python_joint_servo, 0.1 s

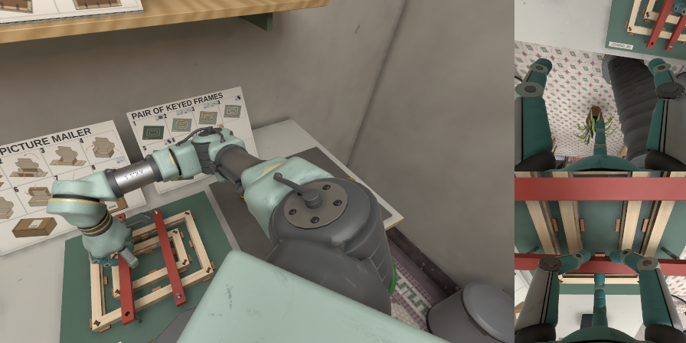R joints 63 38 -75 101 -148 111 91, 487 -197 94, 0 0 -100, -38 93 -1, 33, tips 0 -25 147, 20 13 147, -21 11 147. L joints 109 27 -93 108 -108 109 -45, 444 85 346, 0 0 -100, 0 -100 0, 142, tips 0 82 147, 71 -41 147, -71 -41 147. Torso joints 506. Base. Head -65 44. Camera 61 -76 684, 30 -65 -70, -91 -42 0
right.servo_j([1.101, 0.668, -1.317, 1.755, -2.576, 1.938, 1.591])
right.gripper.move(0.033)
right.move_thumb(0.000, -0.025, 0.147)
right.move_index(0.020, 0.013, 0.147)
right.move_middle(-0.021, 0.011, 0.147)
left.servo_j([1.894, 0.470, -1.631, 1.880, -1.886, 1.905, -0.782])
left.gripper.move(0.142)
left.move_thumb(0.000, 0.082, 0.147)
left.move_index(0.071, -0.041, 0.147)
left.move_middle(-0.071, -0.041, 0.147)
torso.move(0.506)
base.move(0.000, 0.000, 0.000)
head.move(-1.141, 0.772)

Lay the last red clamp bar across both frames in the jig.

right.servo_j([1.101, 0.666, -1.327, 1.754, -2.582, 1.934, 1.581])
right.gripper.move(0.018)
right.move_thumb(0.000, -0.022, 0.146)
right.move_index(0.017, 0.014, 0.146)
right.move_middle(-0.011, 0.004, 0.142)
